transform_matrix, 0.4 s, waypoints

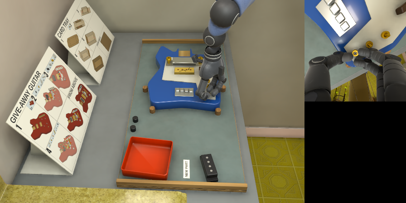R 658 -213 61, -1 0 -100, -39 -92 1, 5, tips 0 -17 159, 15 15 161, -15 6 158. Base. Camera 490 762 911, 29 -68 -67, -93 -35 -5
matrix: 0.921 -0.389 -0.012 0.658 -0.389 -0.921 -0.001 -0.213 -0.010 0.006 -1.000 0.061; gripper: 0.005; thumb: 0.000 -0.017 0.159; index: 0.015 0.015 0.161; middle: -0.015 0.006 0.158
base: 0.000 0.000 0.000

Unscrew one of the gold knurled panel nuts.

matrix: 0.566 -0.824 -0.011 0.661 -0.824 -0.566 0.004 -0.209 -0.009 0.007 -1.000 0.061; gripper: 0.018; thumb: 0.000 -0.022 0.159; index: 0.015 0.020 0.161; middle: -0.015 0.018 0.160
base: 0.000 0.001 -0.001
